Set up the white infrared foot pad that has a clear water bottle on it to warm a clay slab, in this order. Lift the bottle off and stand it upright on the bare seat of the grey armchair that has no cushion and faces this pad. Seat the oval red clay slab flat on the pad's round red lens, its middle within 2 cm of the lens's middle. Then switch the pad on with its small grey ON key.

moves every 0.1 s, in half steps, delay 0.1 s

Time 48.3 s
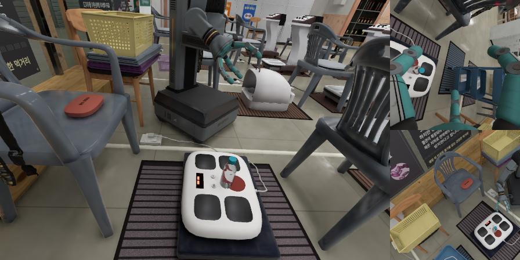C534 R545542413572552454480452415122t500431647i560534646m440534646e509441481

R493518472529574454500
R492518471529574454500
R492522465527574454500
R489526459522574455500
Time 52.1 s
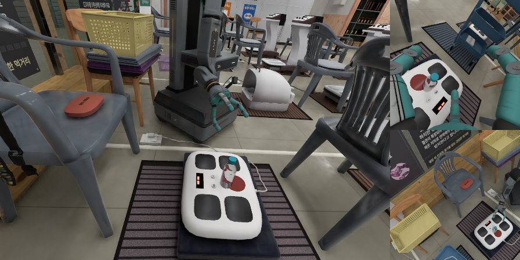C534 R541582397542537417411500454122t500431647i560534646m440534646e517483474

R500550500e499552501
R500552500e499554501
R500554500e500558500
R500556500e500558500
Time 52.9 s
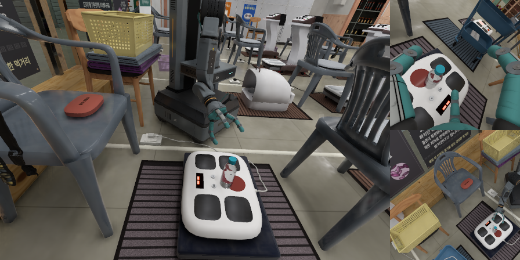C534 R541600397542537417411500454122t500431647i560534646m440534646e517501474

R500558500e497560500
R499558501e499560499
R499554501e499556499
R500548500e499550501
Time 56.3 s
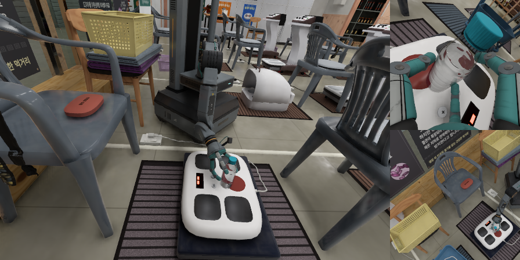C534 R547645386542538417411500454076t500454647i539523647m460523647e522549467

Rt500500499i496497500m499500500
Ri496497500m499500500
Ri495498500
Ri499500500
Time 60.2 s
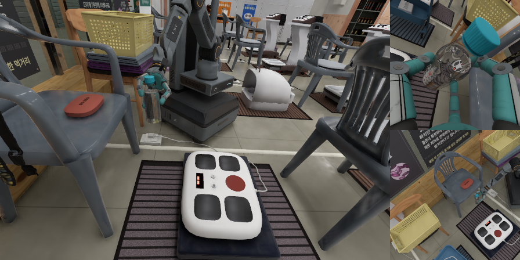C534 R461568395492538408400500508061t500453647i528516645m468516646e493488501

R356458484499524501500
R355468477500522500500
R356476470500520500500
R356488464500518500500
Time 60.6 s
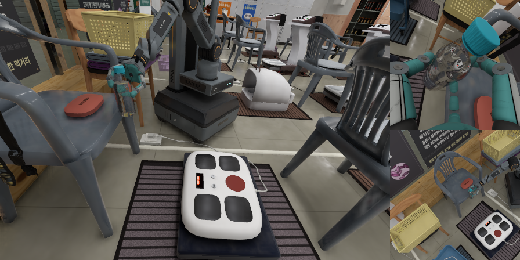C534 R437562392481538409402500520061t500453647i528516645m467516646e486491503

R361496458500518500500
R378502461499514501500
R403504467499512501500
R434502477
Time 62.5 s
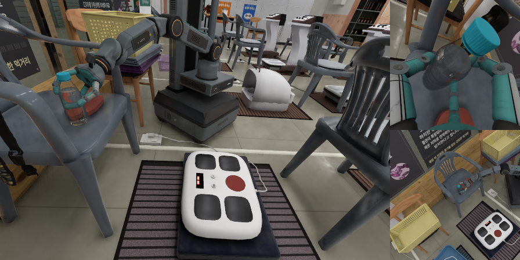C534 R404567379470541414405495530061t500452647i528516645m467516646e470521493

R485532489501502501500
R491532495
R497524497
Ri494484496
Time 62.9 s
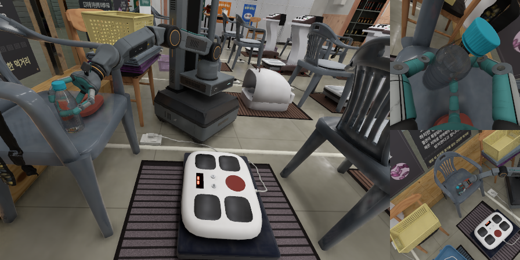C534 R401572376469542415405494531061t500452647i528516645m467516646e468530490

R500504500
hold
hold
Rt500517497i492492497m504494499
R501500501t500506499i498496499m501497499
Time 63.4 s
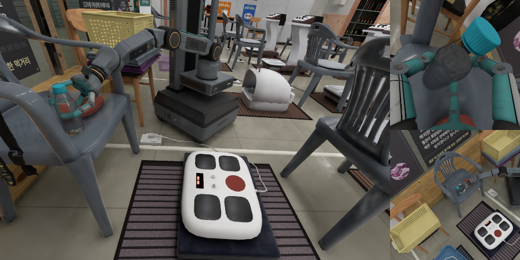C534 R401574376469542415405494531062t500452647i528517646m468516646e468532490

R501498501t500499500i501500500m499500500
Rt500497500i503501500m497501500
R501496499t500496500i504502500m495502500
R501492501t500484500i523512500m480512500
R505488507t500471499i530517500m473518500
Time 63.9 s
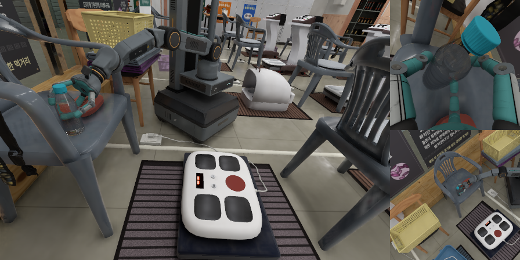C534 R401574376469542415405494531068t500449646i531518646m465517646e468532490

R506482517t500483499i525514500m478515500
R511474529t500496500
R513466542501498501500t500504500
R516454562510496501500m499501500
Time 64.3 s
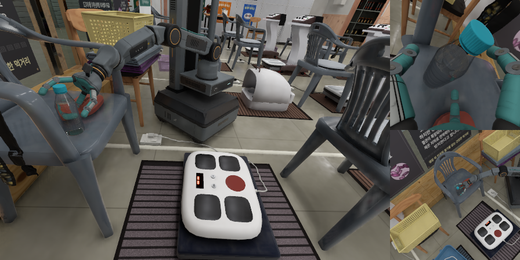C534 R402572378469542415405494531124t500427646i559534647m440534646e468527491

R517444579518494501500
R502450583530496503500
R477468577537498507500
R451496558542502514500
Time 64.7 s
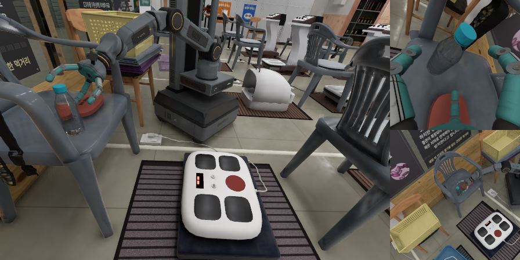C534 R404565388471548417405491528124t500430646i560535646m439535646e470511498

R433516536540508521500
R426532518538514527500
R424536508532518530500
R429534505522518526500
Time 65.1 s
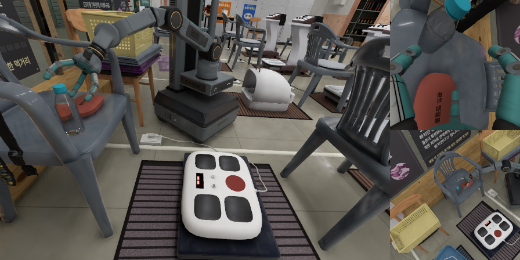C534 R395567396464562430407476527124t500430646i560535646m439535646e468513498

R439530504514516521500
R459520503
hold
hold
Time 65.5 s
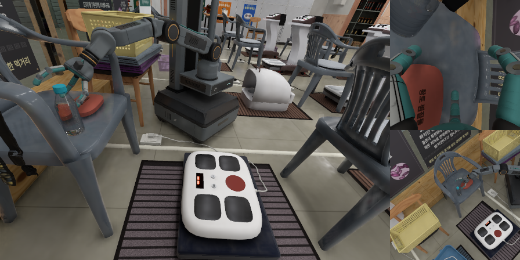C534 R384572397451564440413463531124t500430646i560535646m439535646e466525494

hold
hold
hold
R500510500
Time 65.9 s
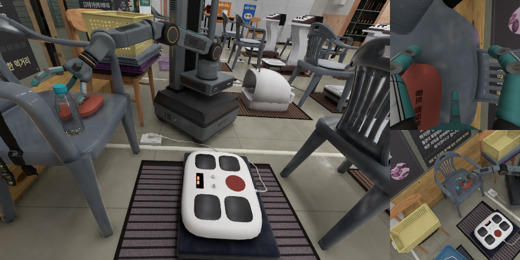C534 R383573397450563441413462532124t500430646i560535646m439535646e466527494

R497522497
R496536496501500499500
R494542495
R494544495
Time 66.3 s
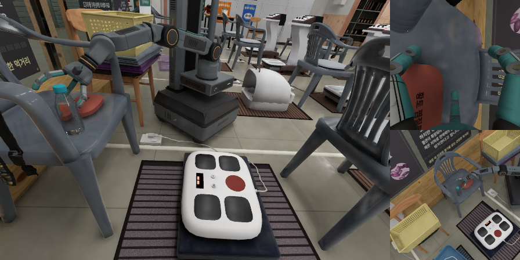C534 R383577396450564441413462532124t500430646i560535646m439535646e465529493

R496536496
R502524504504500498500
R510512512507500495500
R521504522512500490500
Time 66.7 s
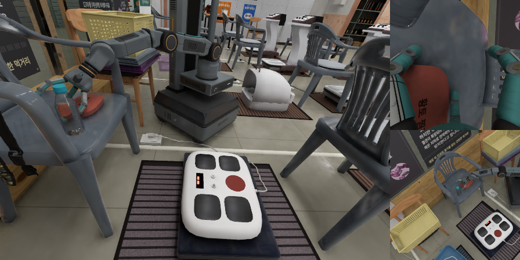C534 R382583396451565442413462531124t500430646i560535646m439535646e464535492

R529502530516500485500
R534502537522500482500
R538504541523500481500
R540504542525500479500
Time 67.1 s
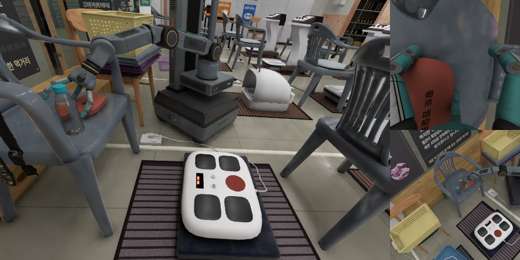C534 R386584400455572447411465529124t500430646i560535646m440536646e465531493

R540504542525500479500
R538504541523500481500m499498500
R537504540522500482500
R531504534518500484500
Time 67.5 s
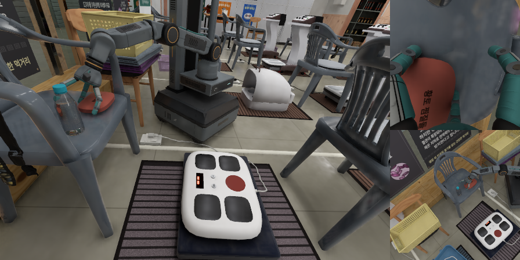C534 R393585408465584458407473524125t500429646i560535646m440536646e466527493

R524500527515500487500
R515486516t500501501m499498501
R509472511
R510458515503504497500
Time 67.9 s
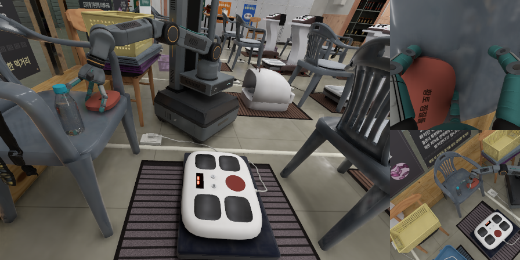C534 R396585412470589465405477522125t500429647i560535646m439535647e466526494

R516452523501508496500m500499500
R521462530503520491500
R524476533504530487500t500500499m501501499
R521490530505538483500
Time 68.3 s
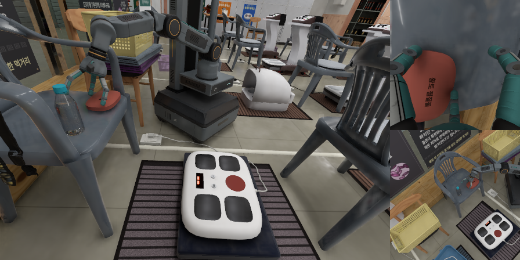C534 R399579415471590467406480527124t500430647i560535646m439534647e467519495

R518494528505542480500
R517498526505544480500m500501500
R518498525505544480500
R518498525505544480500
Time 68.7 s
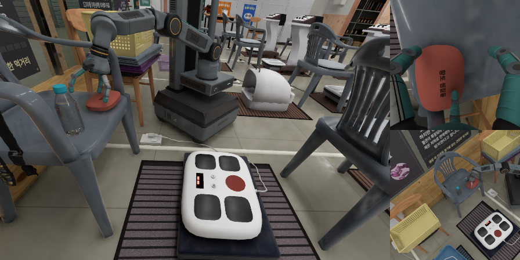C534 R402579420474594476413489548124t500430646i560535646m439535646e468518495

R519498526505544477500
R519498529505544477500
R521500530505544480500
R521498530505544480500
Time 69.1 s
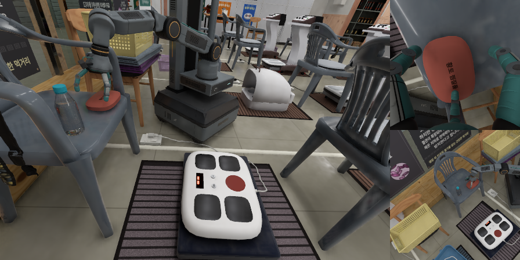C534 R404579424481597484426497567124t500430646i560535646m439535646e467521494

R521498530505544480500
R518500528505544480500
R518500525504540481500
R515500522504530484500
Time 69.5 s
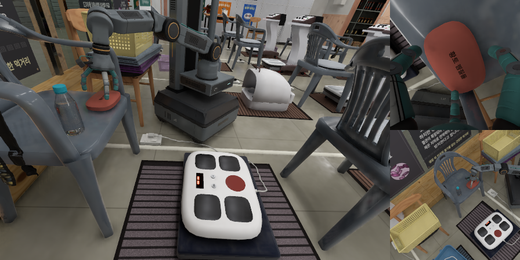C534 R408579429489599490445502583124t500430646i560535646m439535646e466523495

R512498519504520490500
R508498512503512494500
R505498507
hold
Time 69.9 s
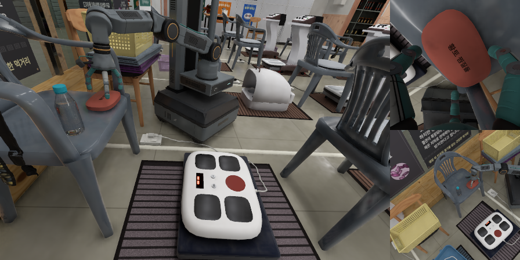C534 R409579432493599493455504589124t500430646i560535646m439535646e465523495

hold
R501498501
hold
hold
hold
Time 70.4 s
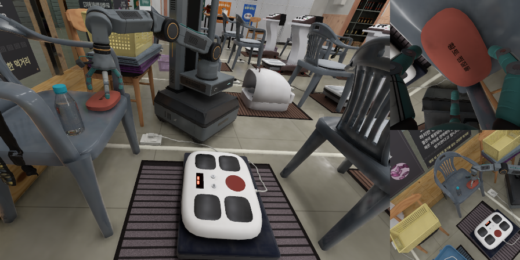C534 R409579432493600493456504590124t500430646i560535646m439535646e465523495

Rt500499500i501500500
Rt500493499i506503499m494503499
Rt500480494i518510494m483510494
Rt500468486i528516487m472516487
Rt500470483i528516484m472516484
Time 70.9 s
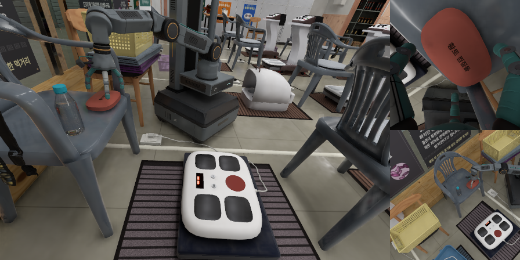C534 R409579432493600493456504589142t500416643i572541644m428541644e465523495

Rt500482488i519511487m481511487
Rt500492493
hold
hold
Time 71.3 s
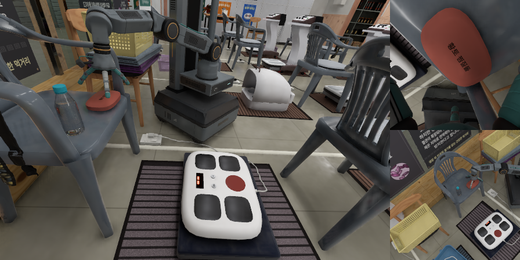C534 R409579432493600493456504589142t500392628i595555629m405555629e465523495

R500506500500494500500t500505503i495497503m505497503
R499518499500488500500t500505504
R497534497501486501500t500505504i496498503
R496544496t500505504i495497503m505497503
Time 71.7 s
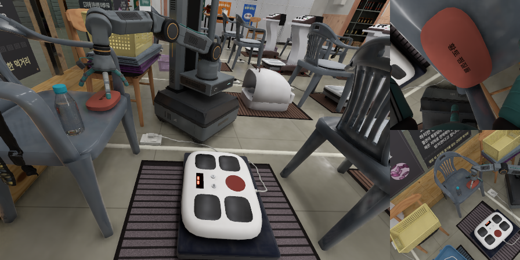C534 R409580432494600493453504588142t500395630i591552632m409553632e465523495

R496544496500494503500t500505504i495497503m505497503
R497538494499496501500t500504504m505497504
R498524496t500504503i496498504m504497504
Rt500504503i496498503m503498503
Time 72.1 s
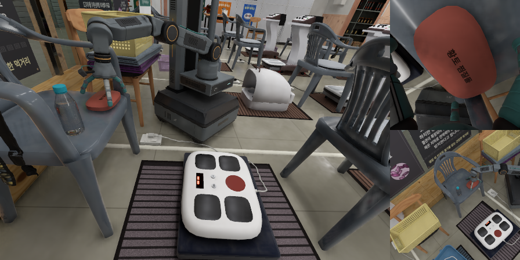C534 R409588431493599493449503586142t500401635i586549635m415549636e465525495

R500502500500500500500t500505504i496498504m504498504
Ri495497504m505498504
Rt500504503m505497504
Rt500505503i495497504m506496504
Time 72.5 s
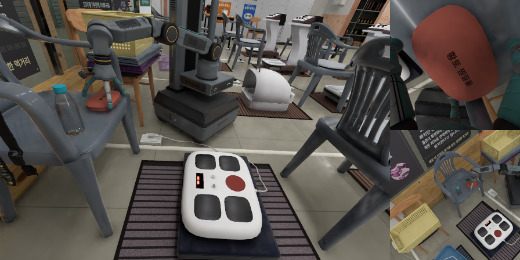C534 R408589431493600493449503586142t500406639i581547640m420547641e465526495

Rt500505503i495497503m505497504
Ri495497503m505497503
Rt500503502i496497503m505497503
Rt500503502m506497502
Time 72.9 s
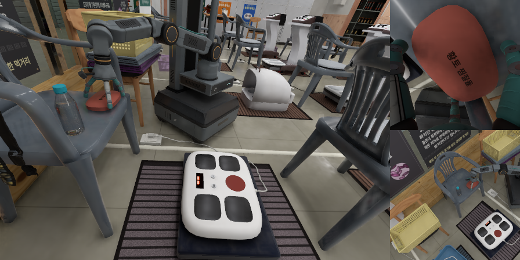C534 R408589431493600493449503586142t500411642i575543643m426543645e465526495

Rt500504502i497498502
Rt500504502i496498502m499501500
Rt500504502i496498501
Rt500504502
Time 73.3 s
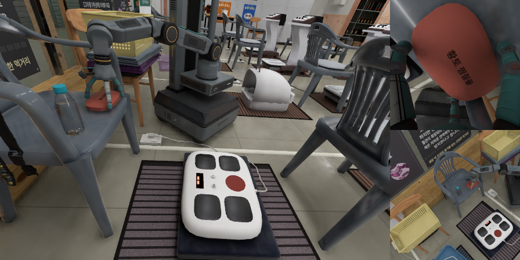C534 R408589431493600493449503586142t500416645i572541646m428542646e465526495

Rt500505501i495497500
Rt500505501i495497501
Rt500499500i495497500
Rt500502501i497499501m505497502
Rt500518504i479488504m524486507
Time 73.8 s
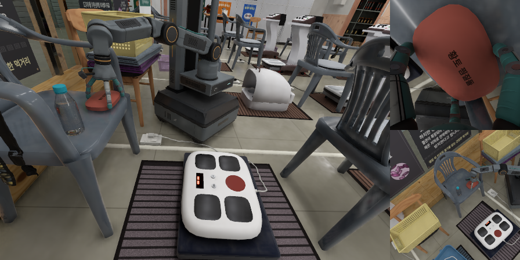C534 R408589431493600493449503586142t500420646i566538646m427543646e465526494

Rt500533505i460477502m543475506
Rt500541503i448469496m552471501
hold
Rm551474501
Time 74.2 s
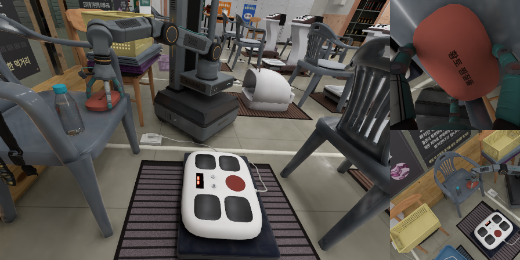C534 R408589431494600493449503586136t500424648i564537647m432538648e465527495

hold
Ri449469496
Rm551475501
R501494499
R504484498
R508468497i449468496m552476501
R514448497
R528434493
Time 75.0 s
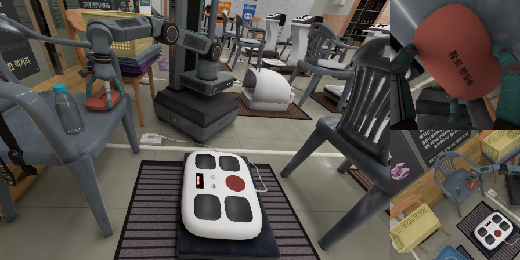C534 R409587431494600493449503586136t500424648i565538647m433538648e465526494

R555432488
R584442480
R612460473500498500500t501538502m552477500
R629478470500496500500
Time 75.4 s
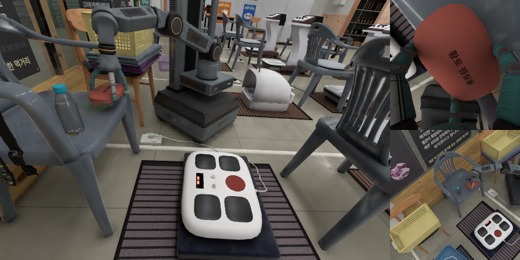C534 R416579429494600492449503586136t500424648i565537647m433539648e470517495

R639490468500492500500
R640496467499488501500
R640504467499486501500
R639514468500484500500t501537502m551477501
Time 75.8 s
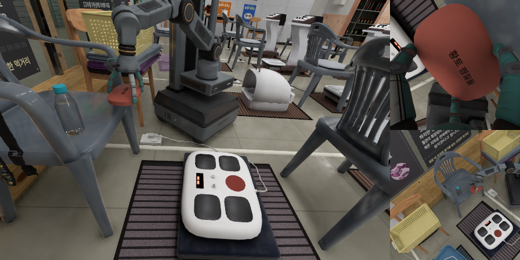C534 R439577423494599492445503583136t500425648i565537647m434539648e482503494

R638524469500482500500
R635532470500478500500
R632542470500476500500
R629550470499476499500
